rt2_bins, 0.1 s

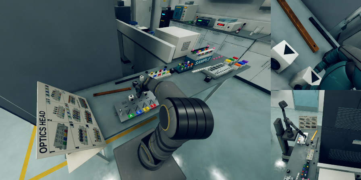R 414 -108 61, 1 0 -100, 100 2 1, 13, tips 13 21 104, 13 54 105, 6 38 53. Base. Camera 11 122 583, 62 -31 -72, -45 -89 0

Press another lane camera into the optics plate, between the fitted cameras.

0 127 128 128 128 128 128 211 128 127 128 128 129 128 128 128 128 128 128 128
